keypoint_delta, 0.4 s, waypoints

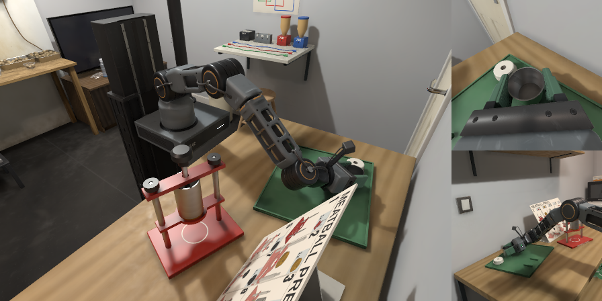R 343 493 555, 91 28 30, 31 -1 -95, 55. Base. Camera 545, -2 58 81, 100 4 0

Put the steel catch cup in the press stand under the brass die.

R435471496513498476497499492 B500500500
